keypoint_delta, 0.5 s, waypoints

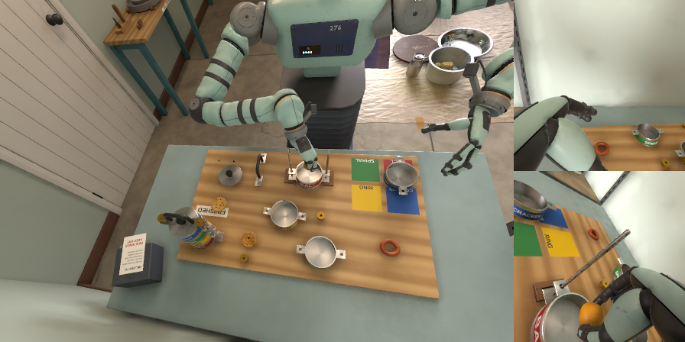R 32 679 385, 0 100 0, 36 0 -93, 16, tips 13 19 104, 13 58 106, 5 36 55. L 305 530 307, -77 64 -7, -6 4 100, 81, tips 13 17 100, 18 -95 102, 3 -95 102. Base. Camera 775, -17 86 48, 98 19 0

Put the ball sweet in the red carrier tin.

R501512500504501485494501513t500507499i501492498m500500500 L500500500t500500500i500498499m500500499 B500500500
